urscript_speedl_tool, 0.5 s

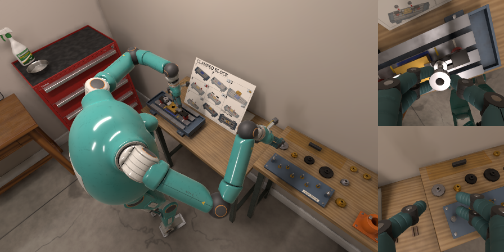R 279 836 580, 61 72 34, 49 0 -87, 41, tips 0 -30 145, 12 29 146, -12 29 147. L -164 911 901, 0 100 1, 33 1 -94, 21, tips 0 20 145, 12 -18 147, -12 -19 146. Base. Camera 1066, -9 78 62, 99 11 0

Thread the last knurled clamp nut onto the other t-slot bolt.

speedl(in_tool([0.000, 0.000, 0.000, 0.00, 0.00, 0.00]), a=5) # right
rq_move(170) # right
set_thumb([0.000, 0.000, 0.000]) # right
set_index([0.000, 0.000, 0.000]) # right
set_middle([0.000, 0.000, 0.000]) # right
speedl(in_tool([0.001, -0.002, 0.032, -0.03, 0.00, 0.00]), a=5) # left
rq_move(243) # left
set_thumb([0.000, 0.000, 0.000]) # left
set_index([0.000, 0.000, 0.000]) # left
set_middle([0.000, 0.000, 0.000]) # left
set_base([0.000, 0.000, 0.000])
